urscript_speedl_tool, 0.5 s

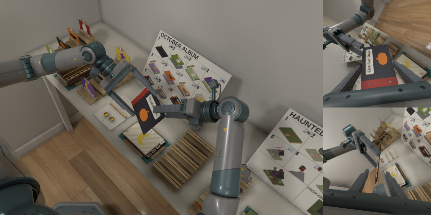R 39 664 514, -74 56 38, 66 71 24, 60. L -35 696 579, 72 52 -46, -67 71 -25, 113. Base. Camera 922, 4 78 63, 100 -5 0

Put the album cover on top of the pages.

speedl(in_tool([-0.139, 0.031, -0.162, -0.30, -0.08, -0.43]), a=5) # right
rq_move(135) # right
speedl(in_tool([-0.036, 0.067, 0.037, -0.16, -0.13, -0.50]), a=5) # left
rq_move(38) # left
set_base([0.000, 0.000, 0.000])
